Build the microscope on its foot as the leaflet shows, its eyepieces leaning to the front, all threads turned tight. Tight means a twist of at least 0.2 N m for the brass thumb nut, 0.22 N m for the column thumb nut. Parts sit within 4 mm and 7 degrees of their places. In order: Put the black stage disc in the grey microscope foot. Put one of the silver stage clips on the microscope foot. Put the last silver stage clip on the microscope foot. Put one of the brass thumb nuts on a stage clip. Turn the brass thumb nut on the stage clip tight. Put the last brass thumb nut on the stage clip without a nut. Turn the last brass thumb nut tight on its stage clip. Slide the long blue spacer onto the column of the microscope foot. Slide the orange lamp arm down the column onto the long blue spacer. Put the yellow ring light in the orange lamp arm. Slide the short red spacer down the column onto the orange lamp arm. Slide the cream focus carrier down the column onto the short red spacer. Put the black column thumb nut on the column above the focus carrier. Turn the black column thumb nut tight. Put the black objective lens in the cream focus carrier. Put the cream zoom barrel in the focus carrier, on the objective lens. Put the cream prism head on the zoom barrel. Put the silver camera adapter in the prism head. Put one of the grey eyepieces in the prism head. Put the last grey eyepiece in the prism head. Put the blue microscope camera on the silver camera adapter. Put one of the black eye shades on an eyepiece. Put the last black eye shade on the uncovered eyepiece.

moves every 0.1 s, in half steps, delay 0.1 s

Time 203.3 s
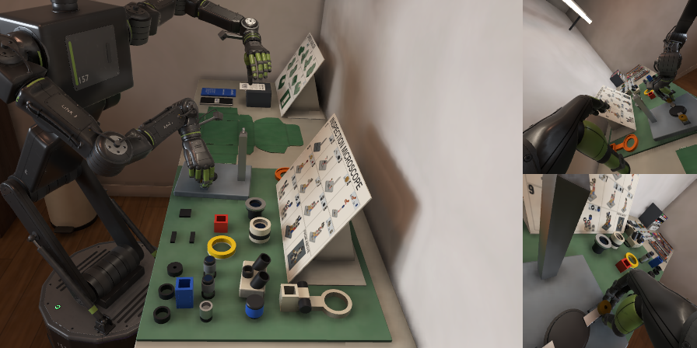C533 R468683515500600500551500414011t510526623i520555625m506548622r490543556l478542551e416636472 L501628594510587451482550585096t515512623i521394624m504394625r487393622l472396602e427582661

R511496505502502499500t498500500i503500500m499501500
R513496507t498497500i502502500m499503500
R510496511t500496499i501504499m500506500
R504496509t504493500i501513500m500517501r500499502l500499502
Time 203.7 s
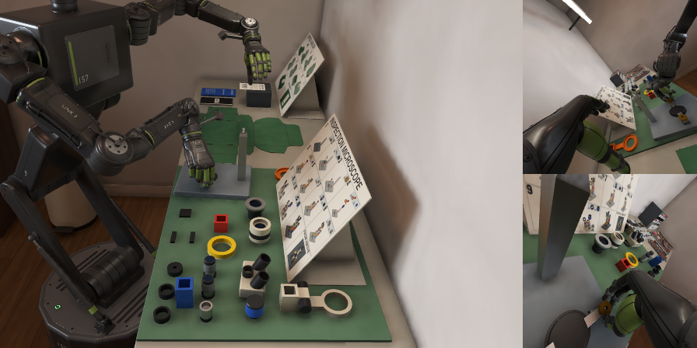C533 R469683516500600500550500413020t507521623i523558625m505555623r490543556l478542551e416636473 L502628594510587451482550585096t515512623i521394624m504394625r487393622l472396602e427582661

R502494511t507495500m500520501r500499504l501498503
R498496508t507498501m501518501r500497505l501498506
R495498503t504504501m501507501r500499506l500499503
R493498503t502506501m501499501
